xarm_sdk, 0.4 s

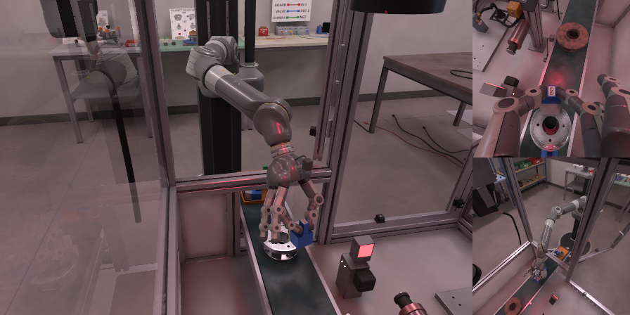R 960 39 160, 60 13 -79, 20 -98 -1, 9, tips 0 -17 174, 30 94 176, 0 15 177, -30 99 175. Base. Camera 1516 -245 695, -85 18 -50, 21 98 -1
arm.set_servo_cartesian([959.7, 38.6, 160.4, -179.5, -37.8, 11.2])
arm.set_gripper_position(49)
arm.move_thumb(0.0, -17.5, 174.5)
arm.move_index(30.3, 94.4, 176.4)
arm.move_middle(0.0, 14.7, 177.2)
arm.move_ring(-30.3, 99.2, 175.0)
base.move(0.0, 0.0, 0.0)

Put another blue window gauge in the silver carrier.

arm.set_servo_cartesian([983.5, 40.4, 122.2, -179.9, -38.4, 12.0])
arm.set_gripper_position(0)
arm.move_thumb(0.0, 8.2, 161.4)
arm.move_index(30.3, 94.5, 176.3)
arm.move_middle(0.0, -26.3, 152.6)
arm.move_ring(-30.3, 99.0, 175.1)
base.move(0.1, 0.0, 0.0)
